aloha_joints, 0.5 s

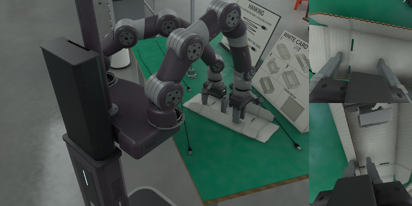R joints 13 32 22 106 0 20 -105, 402 -269 39, -1 0 -100, 100 3 -1, 31. L joints -40 53 15 74 -1 38 42, 428 -122 15, 1 0 -100, 3 -100 0, 94. Torso joints 684. Base. Camera -518 -801 838, 54 62 -56, 72 -69 -7
[-0.703, 0.926, 0.266, 1.286, -0.012, 0.656, 0.738, 1.00, 0.231, 0.562, 0.390, 1.857, 0.002, 0.346, -1.837, 0.33, 0.684, 0.000, 0.000, 0.000]

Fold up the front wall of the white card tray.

[-0.707, 0.953, 0.273, 1.276, -0.018, 0.646, 0.728, 1.00, 0.266, 0.403, 0.420, 2.025, 0.004, 0.301, -1.873, 0.32, 0.683, 0.000, 0.000, 0.000]
